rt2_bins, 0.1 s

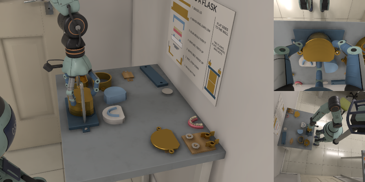R 289 54 77, 0 0 -100, 47 88 0, 79, tips 0 -50 146, 41 23 146, -40 22 146. Base. Camera 245 -788 605, 24 82 -53, 96 -27 3

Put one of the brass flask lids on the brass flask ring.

0 128 128 129 128 128 128 104 128 127 128 129 129 128 127 129 128 128 128 128
